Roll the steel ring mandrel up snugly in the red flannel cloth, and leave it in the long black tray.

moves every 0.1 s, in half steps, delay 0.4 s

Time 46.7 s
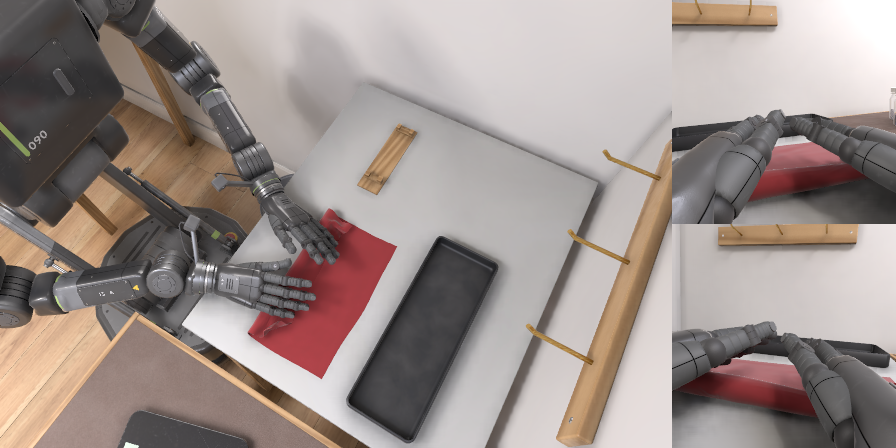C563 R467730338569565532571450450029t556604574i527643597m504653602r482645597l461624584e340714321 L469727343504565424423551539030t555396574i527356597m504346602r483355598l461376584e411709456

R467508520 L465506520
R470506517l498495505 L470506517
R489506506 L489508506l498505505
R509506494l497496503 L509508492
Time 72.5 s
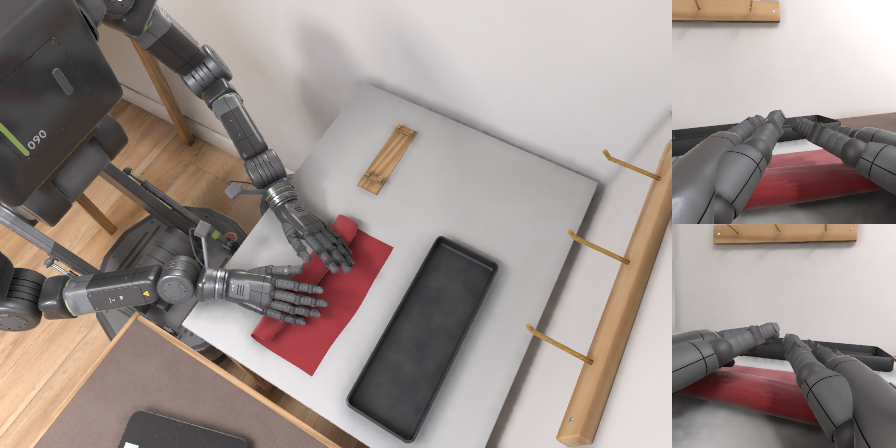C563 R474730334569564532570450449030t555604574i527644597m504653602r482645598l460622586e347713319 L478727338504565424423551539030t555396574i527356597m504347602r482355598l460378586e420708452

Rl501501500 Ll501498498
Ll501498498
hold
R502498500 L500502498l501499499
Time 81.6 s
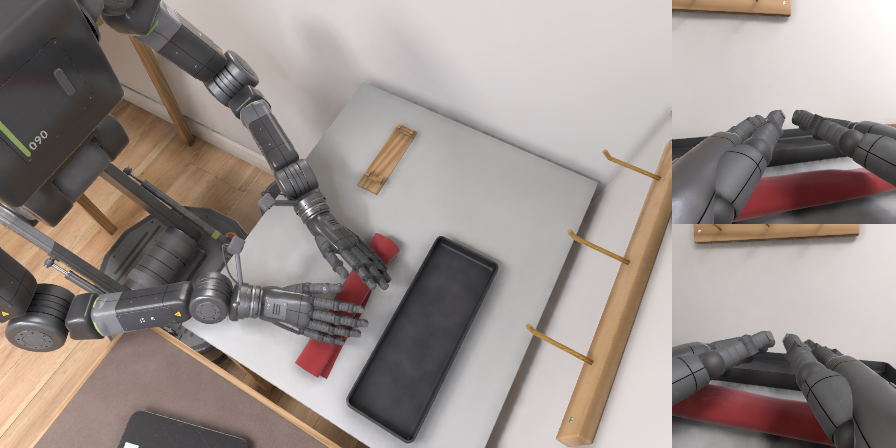C563 R490724324569564534570452448030t555604574i527644597m504653602r482645598l460623585e363709310 L492723329502564423421548538030t555396574i527356597m504347602r482355598l460377585e434704443

R498504500 L498504500
R498514500 L498514500
R500524500 L498522500
R500524500 L500522500
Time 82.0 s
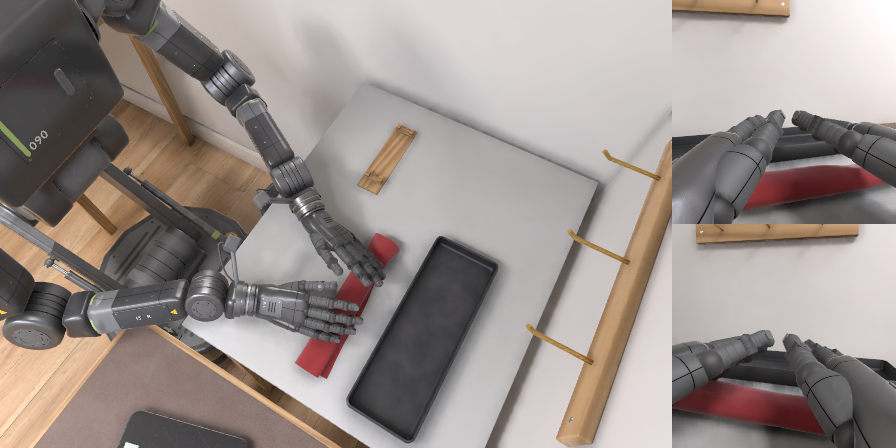C563 R489724325569564534570452448030t555604574i527644597m504653602r482645598l460623585e361710310 L491723330502564423421548538030t555396574i527356597m504347602r482355598l460377585e433705444

R500518500 L500516498
R498512498
R501508496 L500506498
R509508492l499499501 L507504495l497503503
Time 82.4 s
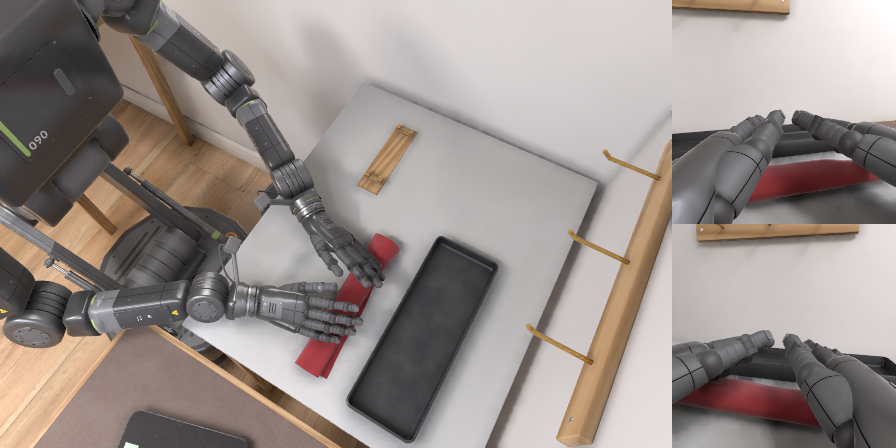C563 R489726325569564534570451448030t555604574i527644597m504653602r482645598l460623585e361710311 L491725330502564423421548538030t555396574i527356597m504347602r482355598l460377585e433705444

R520506487 L516506489l497504503
R529506481 L527506481l496504503
R533504478l498498502 L531506481
R533504480 L531506481
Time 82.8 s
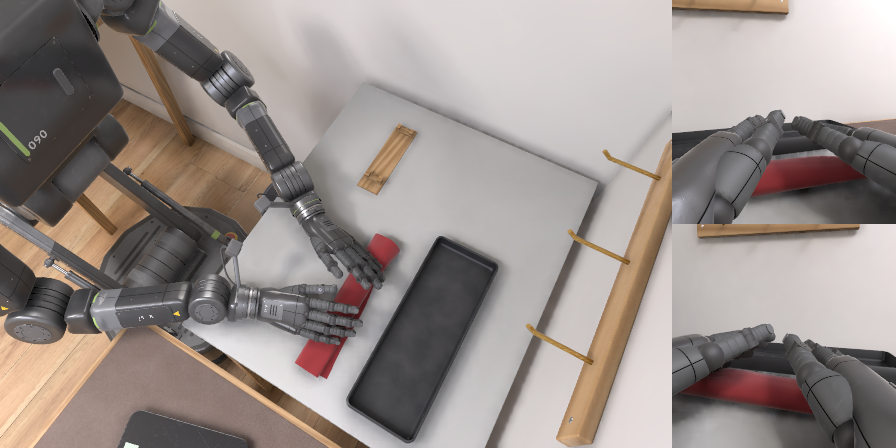C563 R489729325569564534570451448030t555604574i527644597m504653602r482645598l461624584e361710313 L491727330503564423422550538030t555396574i527356597m504347602r482355598l462375583e433705444

R528504483l497498502 L524506486l497502502
L515506492
hold
R500506498l497498502 Ll499501501
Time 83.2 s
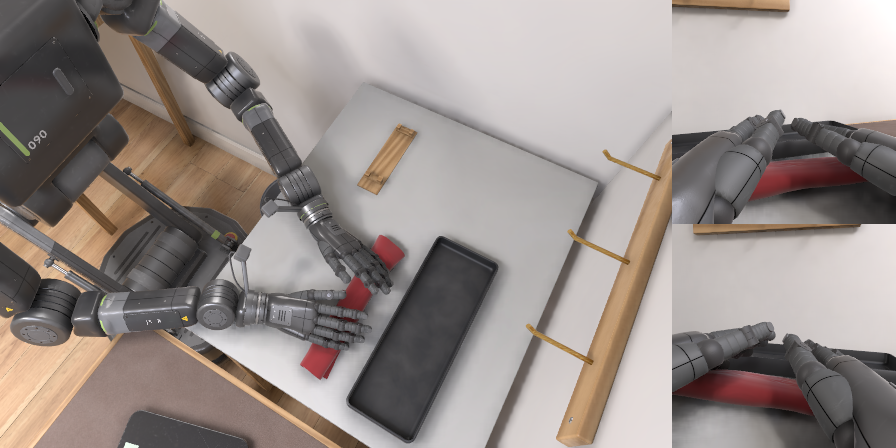C563 R494729322569564533570450449030t555604574i527644597m504653602r482645598l461624584e366709311 L495727327503564423422550538030t555396574i527356597m504347602r482355598l460378585e437703441

Ll500500501
R502504498 L500504500
R500492498l498498502 L500492500501500504500
R499474494503500504500 L500476502503500504500l500500501
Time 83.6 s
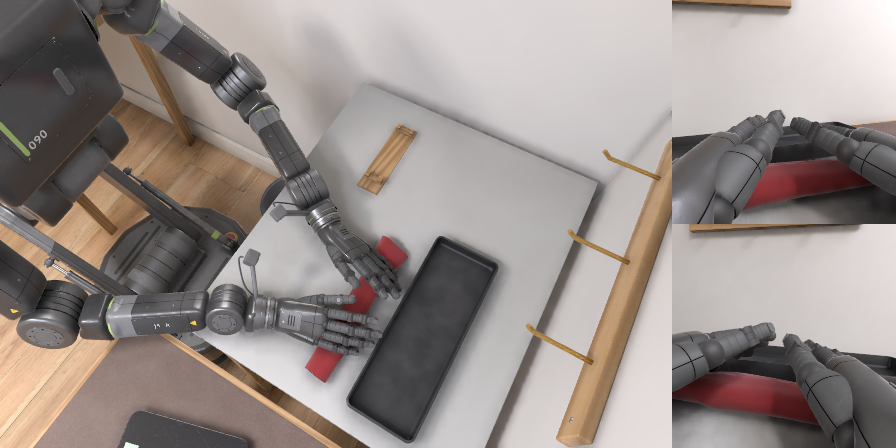C563 R497729320569564533570450449030t555604574i527644597m504653602r482645598l461623584e369707310 L499727325503564423422550539030t555396574i527356597m504347602r482355598l459379586e440701439

R496448487498498511500 L506452509511502502500
R491426479491498520500l501501500 L513434518520504501500l501499499
R483418472486496529500l502502499 L520426525530504499500l501500500
R481418471483496533500 L523428529536504498500l501500500
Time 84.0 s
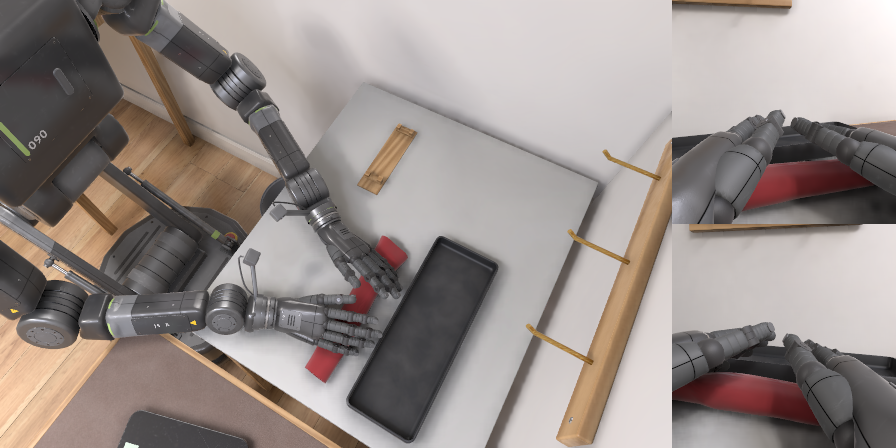C563 R497729320569564533570451449030t555604574i527644597m504653602r482645598l459622585e369707310 L499726325503565424422549539030t555396574i527356597m504347602r482355598l459378586e440702439

R481426471483496531500 L521436529536504498500
R484444476486496525500e527446441 L516448524530504497500l501500500
R490466485490496516500 L508468515518502499500l500501500
hold
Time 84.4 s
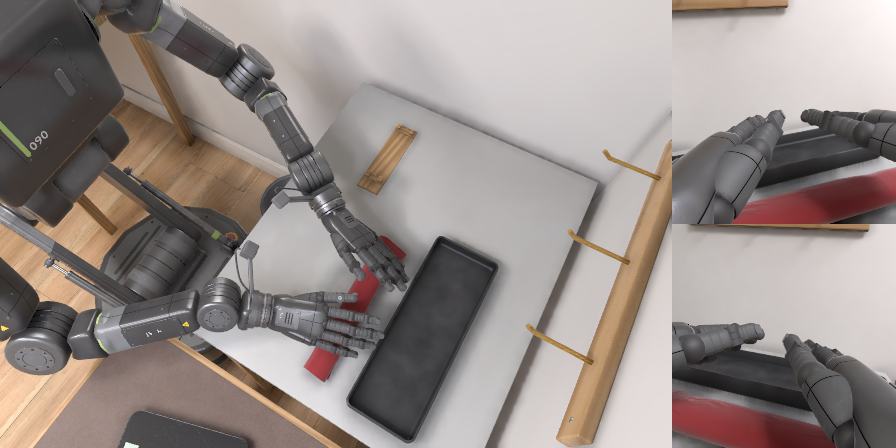C563 R496717316561573530576457452030t555604574i527644597m504653602r482645598l459623586e371702296 L501716329501574432422543546030t555396574i527356597m504347602r482355598l460378587e446697442

R496496501 Ll499496495
Ll499495494
hold
L498498500
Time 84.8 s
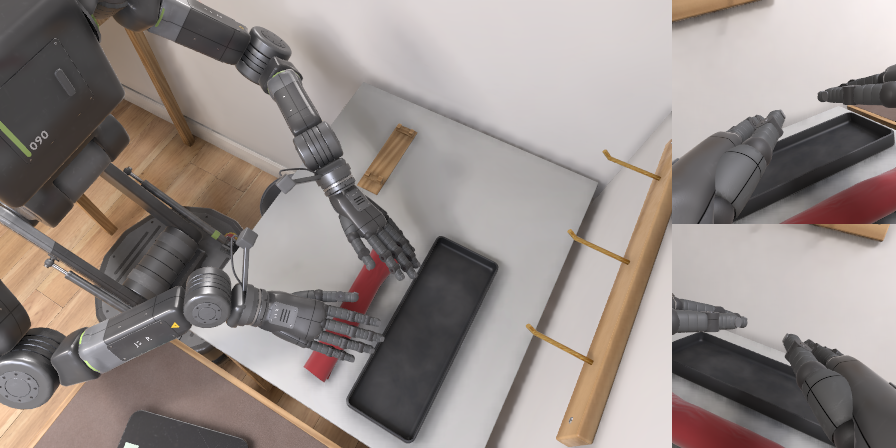C563 R493706311546585524584466457030t555604574i527644597m504653602r482645598l460623585e376691284 L505706334501586448424534555030t555396574i527356597m504347602r482355598l461381590e456688444

hold
hold
R498496500
hold
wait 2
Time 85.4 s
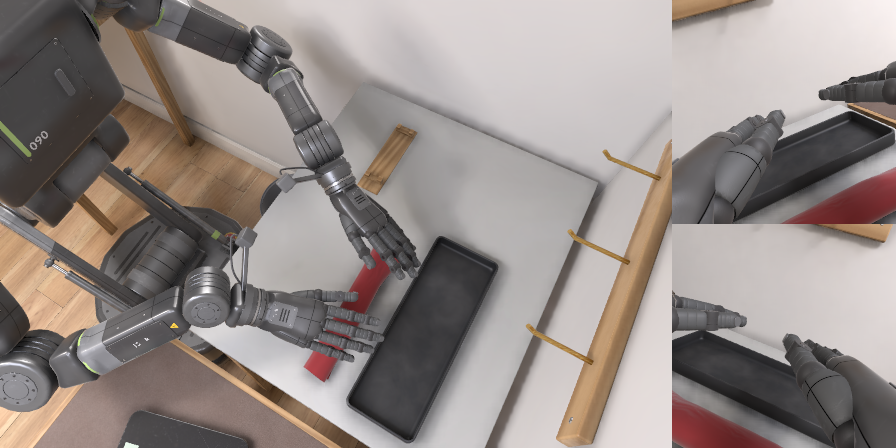C563 R492706311545586524584467458030t555604574i527644597m504653602r482645598l460623585e377691284 L505706334501586449424533555030t555396574i527356597m504347602r482355598l460379588e456688444

hold
Lt509506503i499504505m500502502r500501501
Lt523529518i499511511m501512510r501517513l500504503
Lt517559537i498526522m502528519r504568520l505536516
Lt485583546i498527520m502533518r507597489l514572501
Lt442584534i498525515m501531513r507580453l517573470
Lt445560514m500519505l507542459
Lt468532500i499507503m500511502r501506474l506511472
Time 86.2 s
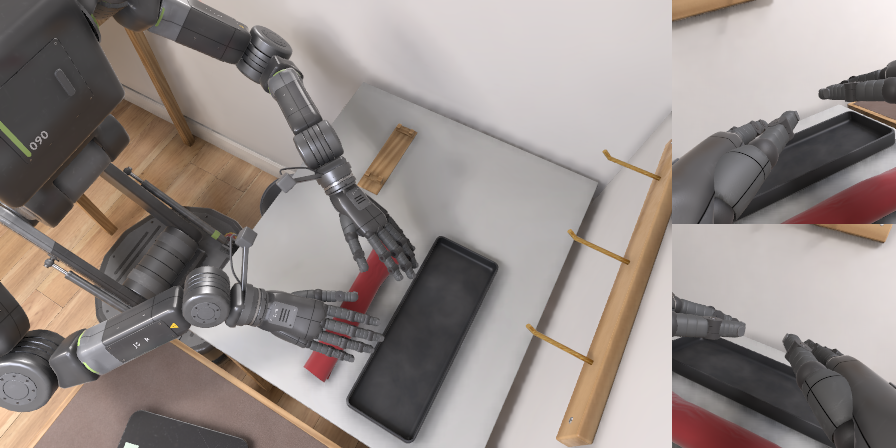C563 R492706311545586523584467458030t555604574i527644597m504653602r482645598l460623585e377691283 L505706334501586449424533555038t572411584i526364605m505354609r483367607l461383592e456688444

Lt487514497m500505500r500500493l504500491
Lt494505498l502500495
Rt509494503i500496504m500498502r500499501 Lt495502499l501499496
Rt523471518i499485514m501489510r500484513l500494506 Ll501500498
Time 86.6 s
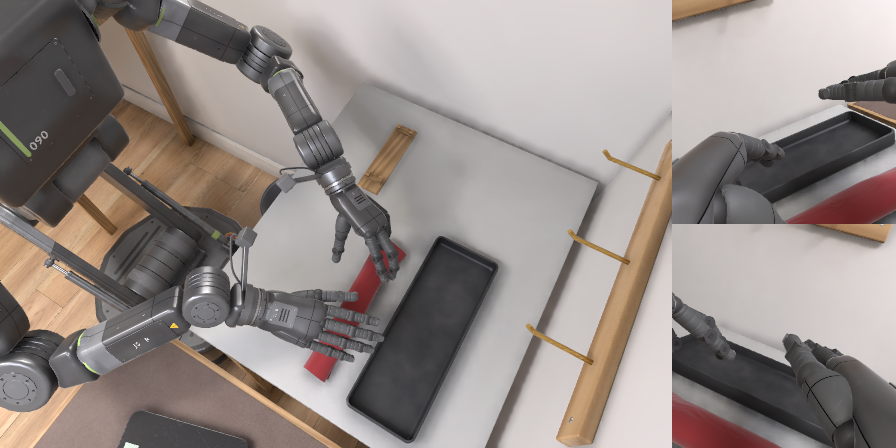C563 R492706311545586523584467458030t555604574i527644597m504653602r482645598l460623585e377691283 L505706334501586449424533555096t524504626i524393624m506390625r490460570l477461568e456688444

Rt516441537i498474521m502472519r503432521l505462519 Ll500500499
Rt485416546i498474519m502468518r507403489l515426503
Rt446413533i498477513m501469512r507419455l518427470
Rt449441514i499486507m500480506l506457458
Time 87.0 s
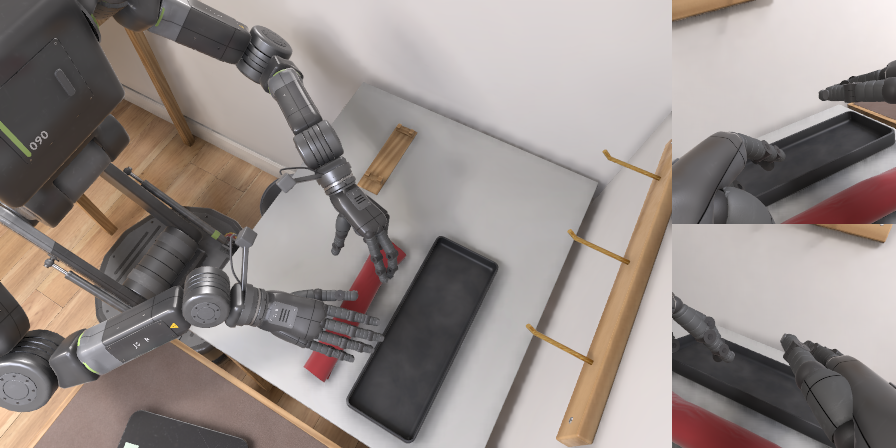C563 R492706311545586523584467458031t560601576i527641600m504652603r482644599l460623586e377691283 L505706334501586449424533555096t515512623i524394624m506394625r490460566l479461560e456688444

Rt464469500m500488502l506489470
Rt485487497r500499493l504500492
Rt492495498r500501495l502500496
R498498500498500502500t496507500i500495501m500495500 L498498502502502500500t500493501i500505501m500504500
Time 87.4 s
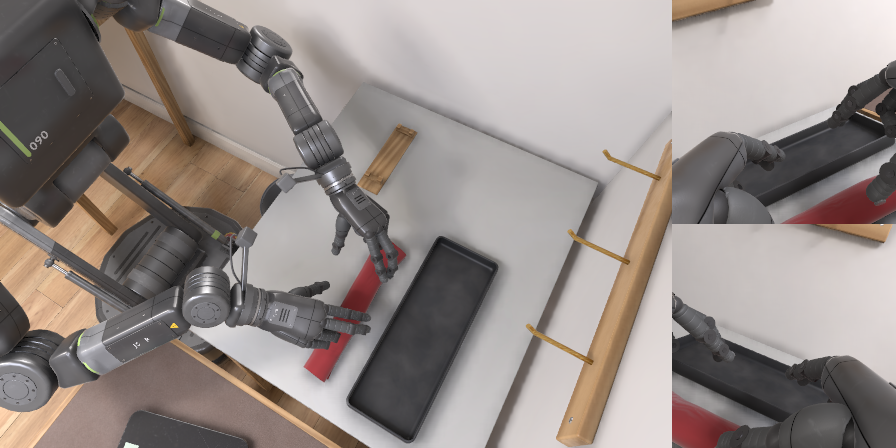C563 R492706311545586523584467458089t541508626i524610622m506614624r490542582l473541579e377691283 L505706334501586449424533555096t515512623i524394624m506394625r490460566l479461560e456688444

R497498496495500507500t498514501i500490501m500490500 L501498504510502498500t500487501i500510501m500510500
R495498495492498513500t499514501i500487501m500487500 L505498505518502499500t500486501i500512501m500512500
R492500491487496520500t500506500i500489500m500488500 L507498507524502498500i500511500m500512500
R492500489485496523500t500503500i500495500m500495500 L508500509526504498500t500494501i500505500m500505500
